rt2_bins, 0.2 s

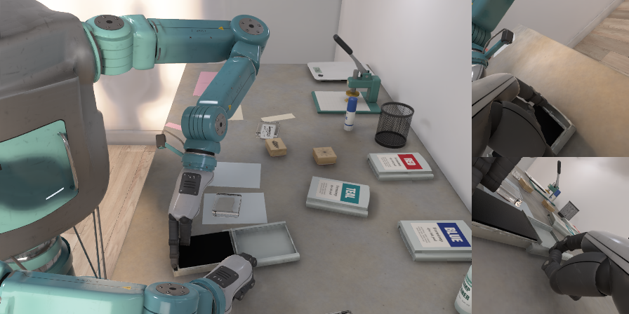R 539 183 -2, -6 35 -93, -16 92 36, 0, tips 33 78 95, 29 110 121, 5 40 64. L 380 186 19, -5 -7 -100, -64 77 -3, 70, tips 15 10 124, 15 -107 123, 6 -44 75. Camera 869 -140 575, -61 58 -54, 69 72 0

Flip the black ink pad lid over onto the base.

0 128 128 128 128 128 128 255 128 128 128 128 128 128 128 128 128 128 127 137 128 128 130 77 128 128 128 128 129 128 128 128 128
